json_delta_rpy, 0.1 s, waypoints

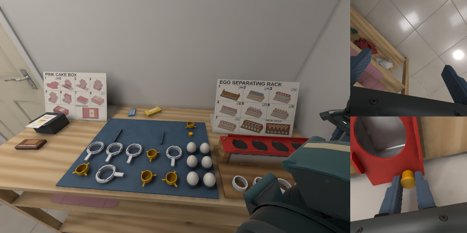R 82 -808 117, -11 -16 -98, 82 -57 0, 20. L 314 474 207, 0 0 -100, 0 100 0, 110. Base. Head -31 35. Camera 105 -45 509, 70 -41 -58, -51 -86 0

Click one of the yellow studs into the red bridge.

{"right": {"position": {"x": -2.7, "y": -0.7, "z": -4.0}, "rotation": {"roll": 0.3, "pitch": 0.3, "yaw": -0.5}, "grip": 0.09}, "left": {"position": {"x": -0.1, "y": 0.0, "z": 0.1}}, "base": {"forward": -0.2, "left": -0.1, "turn_left": 0.0}, "head": {"pan": 0.4, "tilt": 0.0}}
